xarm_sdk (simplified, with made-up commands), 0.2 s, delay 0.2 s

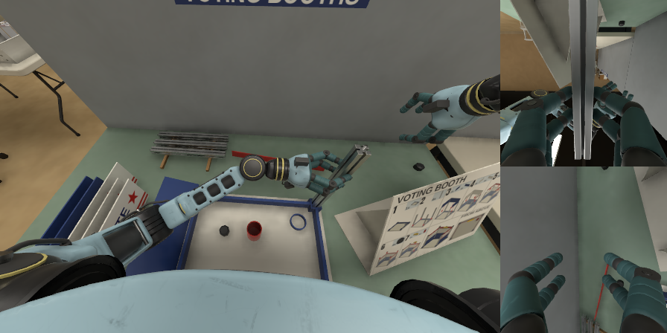R 487 -397 310, 52 -7 -85, -85 0 -52, 56, tips 19 -37 131, 19 36 131, -19 36 131, -19 -36 131. L 356 -208 249, -2 -100 -1, 100 -2 1, 21, tips 18 18 131, 19 -20 131, -19 -20 131, -19 18 131. Base. Camera 123 3 610, 55 4 -83, 7 -100 0
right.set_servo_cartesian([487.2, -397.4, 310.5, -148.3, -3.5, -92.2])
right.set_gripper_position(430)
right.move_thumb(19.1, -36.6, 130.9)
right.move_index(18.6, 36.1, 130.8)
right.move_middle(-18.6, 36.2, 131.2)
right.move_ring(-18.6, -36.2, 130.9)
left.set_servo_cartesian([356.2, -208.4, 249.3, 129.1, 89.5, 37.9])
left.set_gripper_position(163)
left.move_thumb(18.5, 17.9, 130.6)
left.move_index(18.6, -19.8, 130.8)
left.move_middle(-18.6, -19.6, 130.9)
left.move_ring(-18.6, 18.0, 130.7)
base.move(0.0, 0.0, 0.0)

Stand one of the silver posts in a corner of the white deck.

right.set_servo_cartesian([487.5, -397.6, 310.4, -148.3, -3.5, -92.2])
right.set_gripper_position(433)
right.move_thumb(19.1, -37.1, 130.9)
right.move_index(18.6, 36.5, 130.7)
right.move_middle(-18.6, 36.6, 131.2)
right.move_ring(-18.6, -37.0, 130.9)
left.set_servo_cartesian([356.4, -208.3, 248.2, 147.9, 89.3, 56.7])
left.set_gripper_position(279)
left.move_thumb(18.5, 26.0, 130.6)
left.move_index(18.6, -27.0, 130.9)
left.move_middle(-18.6, -26.8, 131.0)
left.move_ring(-18.6, 26.1, 130.8)
base.move(0.0, -0.1, 0.0)
